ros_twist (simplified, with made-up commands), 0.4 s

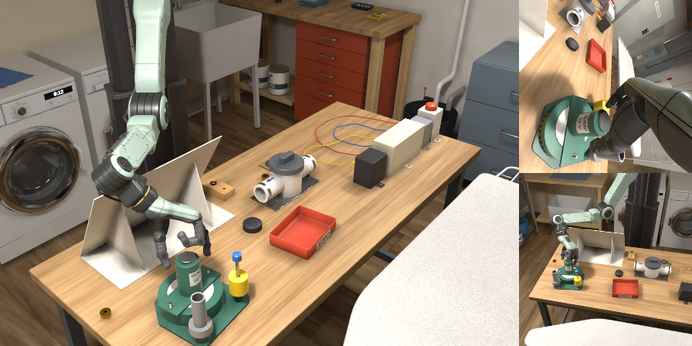R 632 -197 1004, 35 -3 -94, 8 100 0, 53, tips 19 7 149, 20 106 150, 8 52 89, -14 48 79. Base. Camera 1539 -531 1819, -73 43 -53, 51 86 -1

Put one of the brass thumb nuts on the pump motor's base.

twist: {linear: {x: -0.016, y: -0.026, z: 0.092}, angular: {x: 0.02, y: 0.03, z: -0.09}}
gripper: {position: 0.040}
thumb: {thumb_x: 0.001, thumb_y: 0.028, thumb_z: 0.000}
index: {index_x: 0.000, index_y: -0.024, index_z: 0.000}
middle: {middle_x: 0.000, middle_y: 0.000, middle_z: 0.000}
ring: {ring_x: 0.000, ring_y: 0.000, ring_z: 0.000}
cmd_vel: {linear: {x: 0.000, y: 0.000}, angular: {z: 0.000}}
